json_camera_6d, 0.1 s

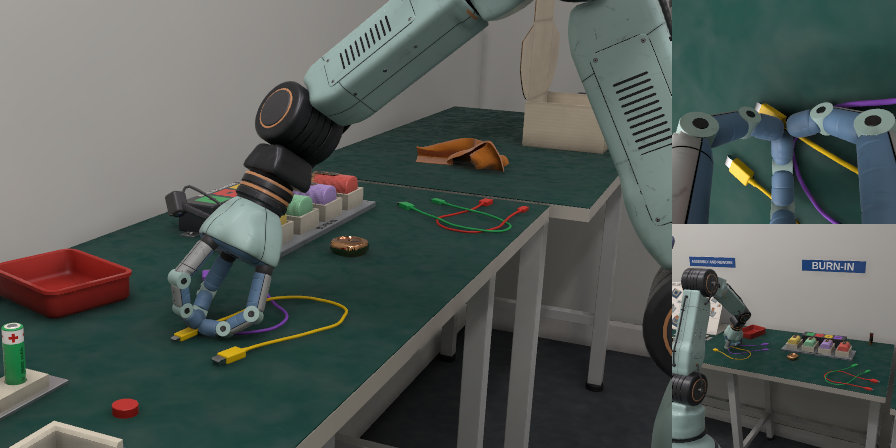R -149 114 1016, -43 89 -12, 61 39 69, 4, tips 0 -9 132, 12 5 132, -7 3 133. Base. Camera 381, 3 -97 -26
{"arm": {"position": [-0.149, 0.114, 1.016], "rotation": [-0.661, -0.220, 0.717, 0.614, 0.390, 0.686], "gripper": 0.004, "thumb": [0.000, -0.009, 0.132], "index": [0.012, 0.005, 0.132], "middle": [-0.007, 0.003, 0.133]}, "base": [0.000, 0.000, 0.000]}

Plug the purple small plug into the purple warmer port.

{"arm": {"position": [-0.148, 0.112, 1.015], "rotation": [-0.664, -0.212, 0.717, 0.613, 0.394, 0.685], "gripper": 0.000, "thumb": [0.000, -0.005, 0.130], "index": [0.006, 0.004, 0.129], "middle": [-0.003, 0.001, 0.129]}, "base": [0.000, 0.000, 0.000]}
